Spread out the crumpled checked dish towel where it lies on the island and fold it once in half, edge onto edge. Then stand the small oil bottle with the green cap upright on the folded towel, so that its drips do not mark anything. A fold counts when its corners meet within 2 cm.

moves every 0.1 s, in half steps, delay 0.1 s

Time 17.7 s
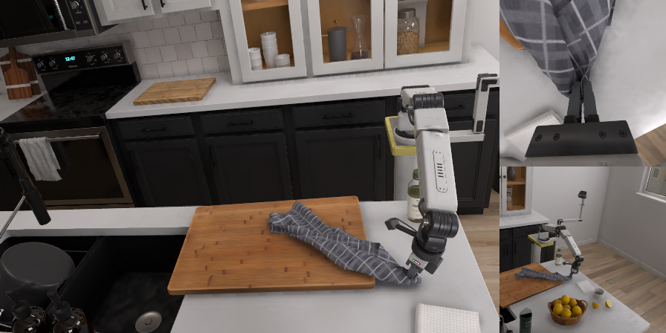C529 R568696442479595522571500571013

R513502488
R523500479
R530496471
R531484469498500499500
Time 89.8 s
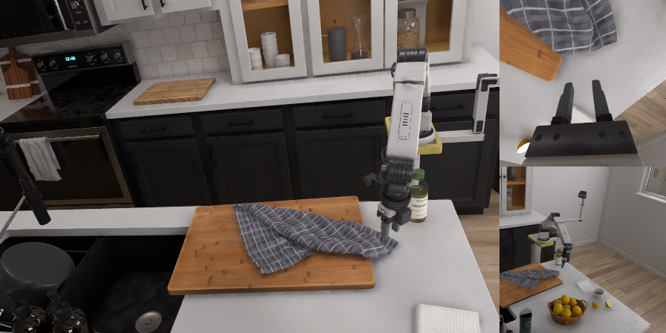C529 R560674458493599512587500550026

hold
R500500500500500500500
R500500500
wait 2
R510506502
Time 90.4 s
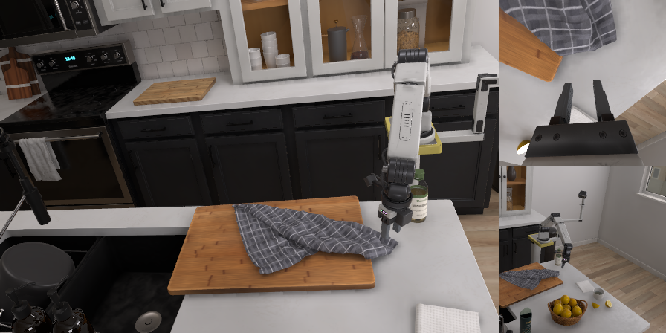C529 R560674458493599512587500550029

R523514502
R537522505
R543524505
R537522505
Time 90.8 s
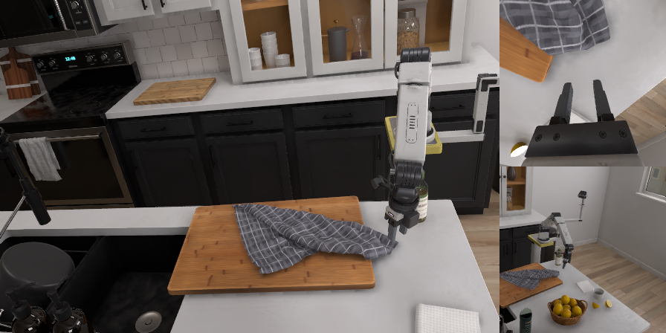C529 R567679459493599512587500550029

R526516503
R515508501
hold
hold
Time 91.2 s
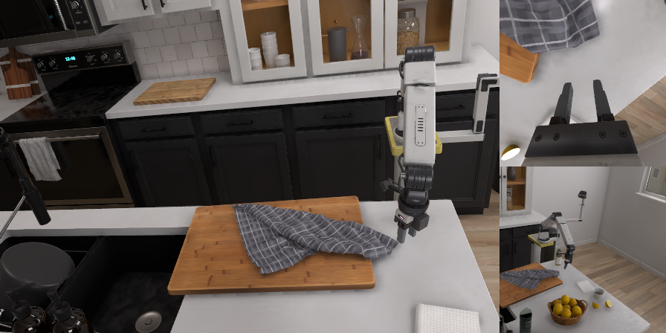C529 R570681460493599512587500550029

R487500501498492499500
R473500505497484497504
R454502508496472494500
R439504509494462493504
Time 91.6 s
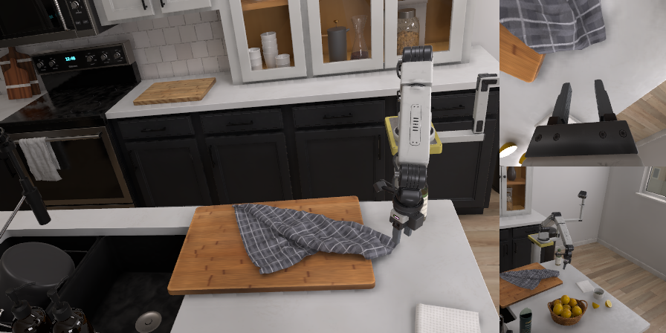C529 R565681461494599509580499560033

R421504511492454493500
R415502511492448493503
R421504511492450493500
R434510510494458493500
